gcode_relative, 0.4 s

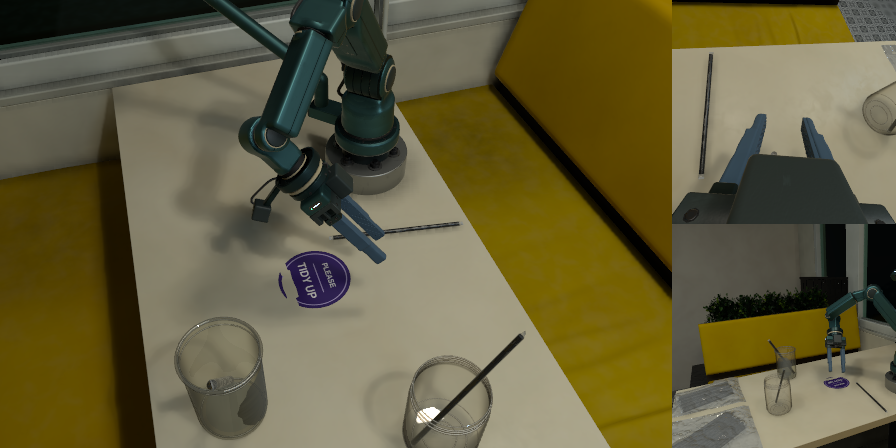R 245 131 107, -19 63 -75, 88 45 15, 40. Camera 795 354 789, -60 -31 -74, -46 89 0

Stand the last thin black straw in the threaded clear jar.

G91 G1 X-48.3 Y-62.0 Z-29.7 A-8.9 B1.7 C4.8 S40.4
